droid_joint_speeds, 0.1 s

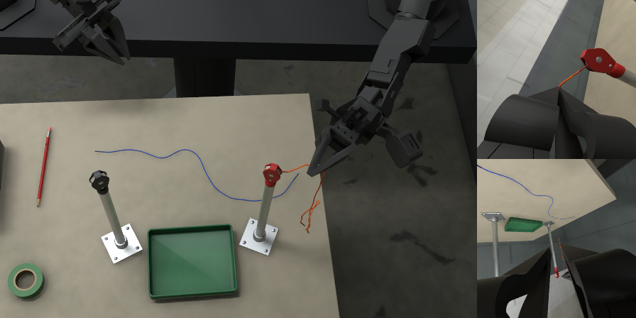R joints 51 -10 138 1 -10 -4, 327 -144 184, 56 68 -48, -79 61 -5, 14. L joints 24 18 92 145 23 -47, 619 176 320, 80 -59 -2, -12 -14 -98, 0. Camera 1031 22 1178, -45 4 -89, 1 100 4

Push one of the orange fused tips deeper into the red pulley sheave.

[0.00, 0.00, 0.00, 0.00, 0.00, 0.00, 0.79, 0.00, 0.00, 0.00, 0.00, 0.00, 0.00, 1.00]
